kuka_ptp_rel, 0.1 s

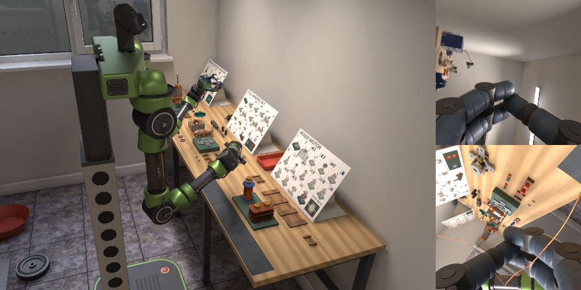R joints -16 -6 120 61 -44 165, 475 77 226, 13 85 -52, -77 -25 -59, 0, tips 0 2 142, 12 4 145, -12 4 145. L joints 40 16 103 142 -72 128, 517 334 480, 36 -90 25, 4 28 96, 0, tips 0 4 143, 12 -3 146, -12 -3 146. Torso joints 610. Base. Camera -110 -1357 1074, 31 83 -47, 94 -34 3

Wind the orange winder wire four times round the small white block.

R: PTP_REL {A1 1.34, A2 0.73, A3 0.50, A4 0.43, A5 -2.19, A6 0.02}
L: PTP_REL {A1 -0.05, A2 0.04, A3 0.01, A4 0.10, A5 0.15, A6 0.72}
